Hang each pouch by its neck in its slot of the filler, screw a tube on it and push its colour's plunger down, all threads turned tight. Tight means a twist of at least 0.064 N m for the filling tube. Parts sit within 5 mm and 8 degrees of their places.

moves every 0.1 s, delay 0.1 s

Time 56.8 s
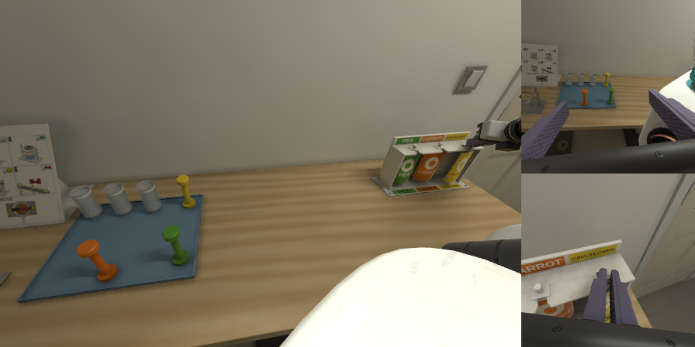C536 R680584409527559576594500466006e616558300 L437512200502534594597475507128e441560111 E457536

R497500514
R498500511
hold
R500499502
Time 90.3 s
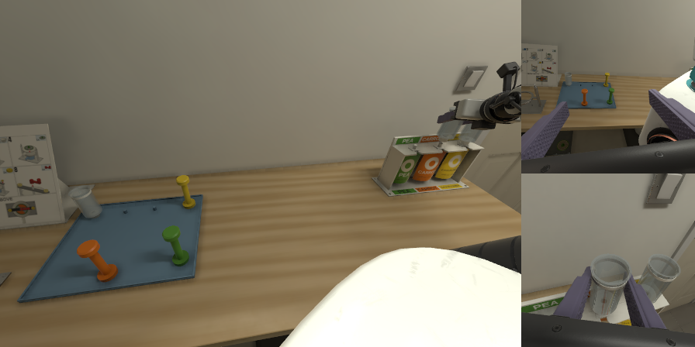C536 R656567414525549583596499472047e620558289 L437512200502534594597475507128e441560111 E457536

R500509500
R500510499
R500509499
hold
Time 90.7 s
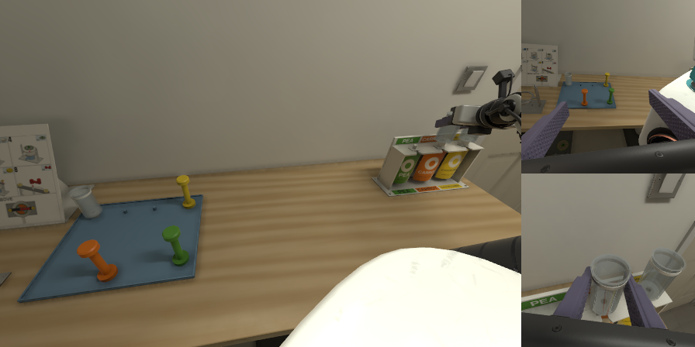C536 R656571414525549583596499472047e621559288 L437512200502534594597475507128e441560111 E457536

R500501500499500500500
hold
hold
R500501500500500500513
hold
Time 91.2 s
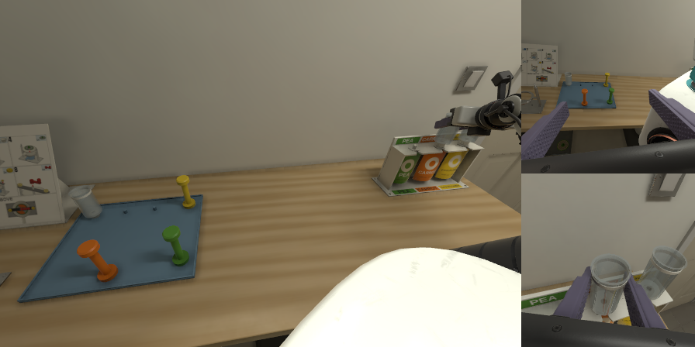C536 R656571414525550583596499472047e621559288 L437512200502534594597475507128e441560111 E457536

hold
hold
hold
hold
hold
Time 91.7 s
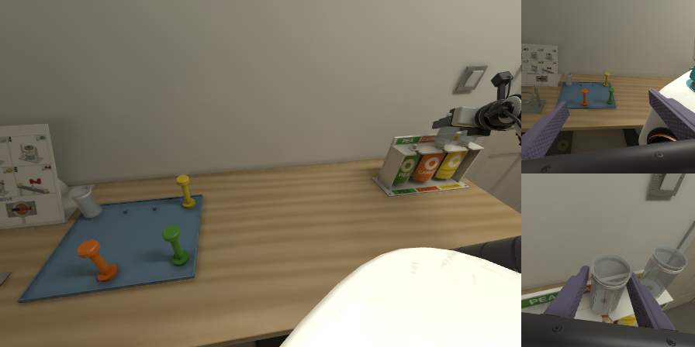C536 R656571414525550583596499472060e621559288 L437512200502534594597475507128e441560111 E457536

R499498498e499504500
R498496495
R497492490
R496488486
